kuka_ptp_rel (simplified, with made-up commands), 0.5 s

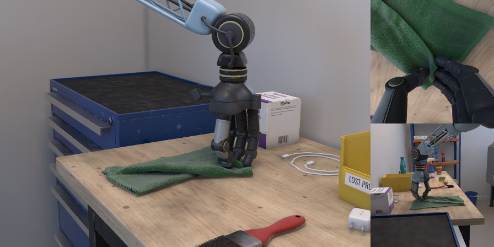R joints 6 77 8 40 -8 63 -71, 987 -53 929, 1 2 -100, 33 94 2, 9, tips 0 -18 176, 30 14 178, 0 14 179, -30 14 179. Torso joints 667. Camera 1153 -1095 1279, -25 94 -25, 97 26 0

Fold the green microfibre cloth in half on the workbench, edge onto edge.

PTP_REL {A1 0.06, A2 -1.35, A3 0.03, A4 1.17, A5 0.03, A6 0.15, A7 0.10}
GRIP(0.0)
SET_thumb({thumb_x 0.0, thumb_y 11.4, thumb_z -5.6})
SET_index({index_x 0.0, index_y -8.0, index_z -3.5})
SET_middle({middle_x 0.0, middle_y -8.1, middle_z -3.1})
SET_ring({ring_x 0.0, ring_y -8.2, ring_z -3.0})
